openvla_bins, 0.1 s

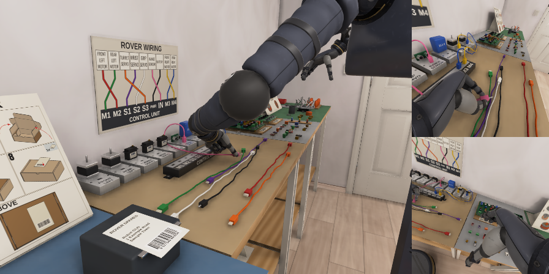R 491 -265 1220, -21 98 -4, -84 -16 53, 96, tips 15 -12 123, 21 106 124, 4 106 125, -13 107 122, -28 104 102. L 98 53 979, 66 67 34, 23 25 -94, 2, tips 15 -33 125, 16 -55 126, 7 -45 62, -10 -42 56, -22 -42 51. Base. Camera 335, 2 -97 -25

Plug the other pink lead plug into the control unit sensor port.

128 128 128 128 128 128 255 128 128 128 128 128 128 128 128 128 128 128 128 128 128 128 128 127 128 128 128 128 0 128 128 128 128 128 128 128 128 128 128 128 128 128 128 128 128 128 128
